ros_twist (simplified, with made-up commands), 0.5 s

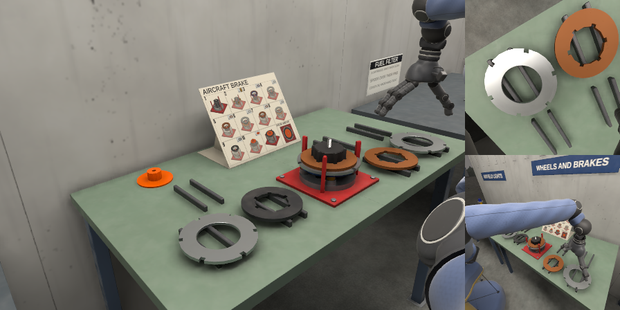R 104 -974 127, 8 5 -100, 88 46 9, 152, tips 0 -119 157, 15 118 160, -15 117 161. Base. Camera 243 291 513, 34 -85 -41, -94 -35 -4

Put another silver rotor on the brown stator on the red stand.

twist: {linear: {x: -0.044, y: -0.054, z: -0.106}, angular: {x: 0.01, y: -0.03, z: -0.21}}
gripper: {position: 0.152}
thumb: {thumb_x: 0.000, thumb_y: 0.000, thumb_z: 0.000}
index: {index_x: 0.000, index_y: 0.000, index_z: 0.000}
middle: {middle_x: 0.000, middle_y: 0.000, middle_z: 0.000}
cmd_vel: {linear: {x: 0.000, y: 0.000}, angular: {z: 0.000}}
